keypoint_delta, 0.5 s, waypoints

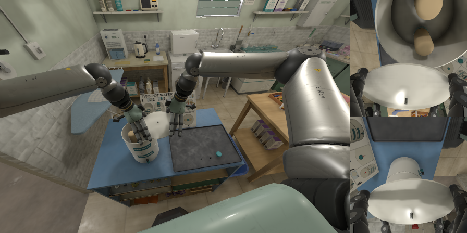R -26 464 413, -32 94 -8, 23 0 -97, 126, tips 0 -76 145, 23 103 129, 0 76 146, -23 103 129. L -151 468 383, 33 94 7, -22 0 98, 126, tips 0 77 144, 23 -103 129, 0 -76 146, -23 -103 129. Base. Head -16 46. Camera 1620, 0 72 69, 100 0 0

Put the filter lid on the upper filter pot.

R392481501498498494498500506t500512505i500499501m500480506r500499501 L402482502502498495499499507t500488504i500500500m500521506r500500500 B500501500 E503500
